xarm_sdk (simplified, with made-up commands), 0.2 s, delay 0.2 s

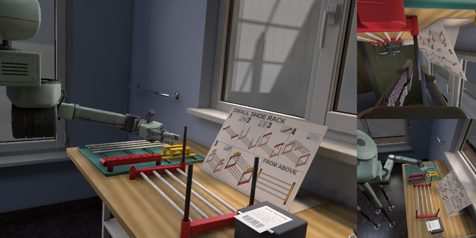R 719 44 926, 25 -96 -7, 96 25 11, 20. Base. Camera 94 -875 1200, 57 81 -18, 82 -56 7
arm.set_servo_cartesian([718.5, 44.4, 926.2, 123.0, 82.8, 47.6])
arm.set_gripper_position(138)
base.move(0.0, 0.0, 0.0)

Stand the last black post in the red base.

arm.set_servo_cartesian([716.0, 65.8, 920.5, 127.8, 69.4, 40.0])
base.move(0.0, 0.1, 0.0)
